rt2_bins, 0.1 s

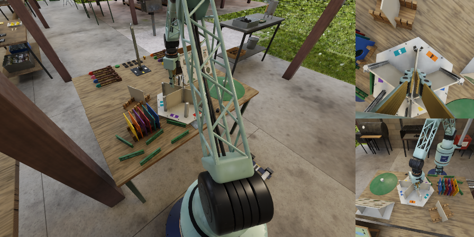R 842 -393 188, 0 -1 -100, 50 -87 1, 4. Base. Camera 43 162 848, 53 -40 -74, -61 -80 0

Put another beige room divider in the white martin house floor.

0 128 128 125 128 128 128 255 128 128 128
